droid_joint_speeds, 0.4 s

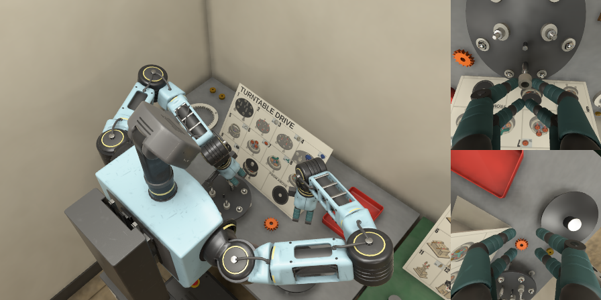R joints 115 53 -122 124 -84 72 35, 393 -190 152, 0 0 -100, -87 -50 0, 30, tips 19 -23 131, 19 23 131, -19 23 131, -19 -23 131. L joints 91 36 -106 135 59 -82 13, 362 74 123, 34 -2 -94, 1 100 -1, 17, tips 18 15 131, 19 -18 131, -19 -9 129, -19 6 129. Torso joints 671. Base. Camera -205 -506 1310, 42 45 -79, 70 -71 -4

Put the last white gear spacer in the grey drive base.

[0.00, 0.00, 0.00, 0.00, 0.00, 0.00, 0.00, 0.73, 0.000, 0.000, 0.000, 0.000, 0.000, 0.000, 0.000, 0.000, 0.000, 0.000, 0.000, 0.000, -0.06, -0.03, -0.06, -0.04, -0.10, 0.02, 0.02, 0.98, 0.000, 0.000, 0.000, 0.000, -0.003, 0.000, 0.000, 0.000, 0.000, 0.000, 0.003, 0.001, 0.000, 0.000, 0.000, 0.000]
